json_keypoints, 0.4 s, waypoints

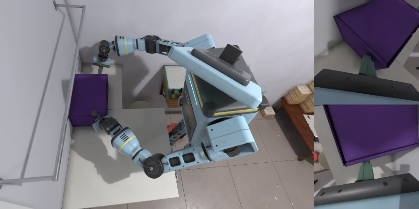R 579 -457 115, 24 20 -95, 97 -1 24, 0. L 575 -78 109, 41 -57 -71, -82 -58 -1, 0. Base. Camera 419 498 1139, -18 -54 -82, -98 12 13
{"right": {"points": [550.3, -480.7, 229.6, 568.8, -457.0, 113.0, 588.3, -457.1, 117.8]}, "left": {"points": [525.6, -9.4, 194.0, 566.9, -83.9, 108.9, 583.2, -72.3, 109.0]}, "base": [0.0, 0.0, 0.000]}

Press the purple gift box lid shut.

{"right": {"points": [550.7, -475.9, 230.2, 568.2, -453.6, 113.2, 587.7, -453.7, 117.8]}, "left": {"points": [526.1, -12.5, 194.9, 565.4, -88.5, 109.8, 585.5, -74.3, 110.0]}, "base": [0.1, -0.1, 0.000]}
